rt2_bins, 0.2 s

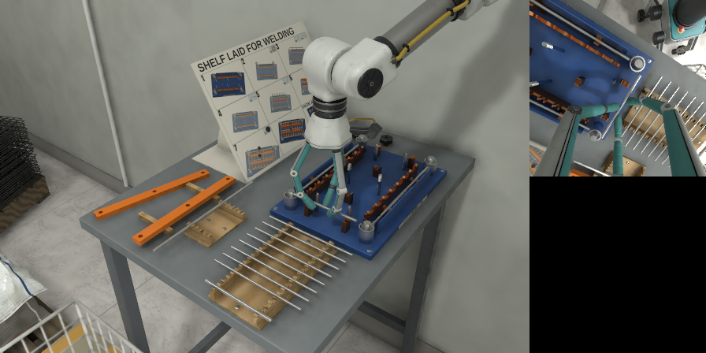R 325 -537 64, 0 0 -100, 67 74 0, 20, tips 0 -3 198, 20 12 200, -20 12 200. Base. Camera 468 233 640, -3 -84 -55, -100 5 -3

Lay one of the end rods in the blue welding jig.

0 125 125 127 128 128 128 246 128 128 128 128 128 128 128 128 128 128 128 128
